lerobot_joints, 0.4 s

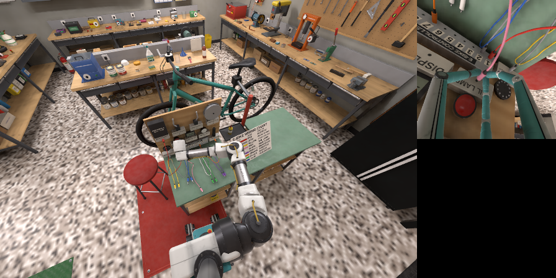R joints 80 19 -103 89 49 -62 -15, 709 33 154, 52 8 -85, -16 99 0, 5, tips 0 -19 199, 3 1 200, -5 1 200. Torso joints 487. Base. Camera 13 -27 1166, 57 -17 -80, -30 -95 -1
{"j1.pos": 79.8, "j2.pos": 18.6, "j3.pos": -103.0, "j4.pos": 88.6, "j5.pos": 49.4, "j6.pos": -62.5, "j7.pos": -15.1, "grip.pos": 3, "thumb_x.pos": 0.0, "thumb_y.pos": -19.5, "thumb_z.pos": 198.5, "index_x.pos": 3.0, "index_y.pos": 0.9, "index_z.pos": 200.2, "middle_x.pos": -4.5, "middle_y.pos": 0.9, "middle_z.pos": 200.4, "t1.pos": 487.0, "forward.pos": 0.0, "left.pos": 0.0, "turn_left.pos": 0.0}

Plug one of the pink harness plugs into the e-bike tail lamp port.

{"j1.pos": 80.2, "j2.pos": 17.6, "j3.pos": -102.5, "j4.pos": 85.4, "j5.pos": 52.8, "j6.pos": -61.2, "j7.pos": -19.2, "grip.pos": 12, "thumb_x.pos": 0.0, "thumb_y.pos": -4.0, "thumb_z.pos": 194.0, "index_x.pos": -21.0, "index_y.pos": -12.1, "index_z.pos": 187.7, "middle_x.pos": 21.0, "middle_y.pos": -12.1, "middle_z.pos": 187.9, "t1.pos": 487.0, "forward.pos": 0.0, "left.pos": 0.0, "turn_left.pos": 0.0}
